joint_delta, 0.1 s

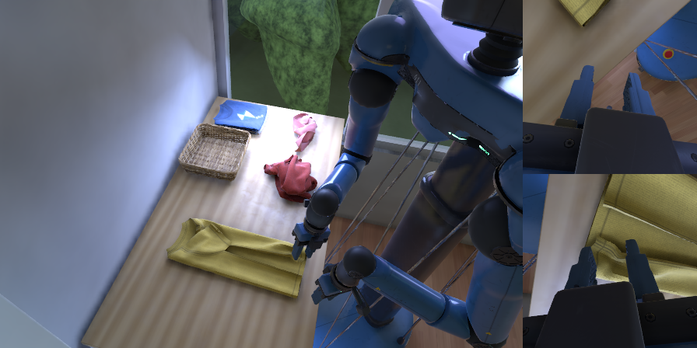R joints -41 -25 137 -4 -99 -47, 268 -72 70, 21 9 -97, 98 -5 21, 35. L joints -42 -26 137 -4 -98 -48, 265 70 68, 21 -10 -97, -98 -3 -21, 35. Torso joints 666. Base. Camera 583 379 1036, -23 -62 -75, -95 32 3

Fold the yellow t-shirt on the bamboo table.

R480501496498501490500 L502494502497504486500 B500500500
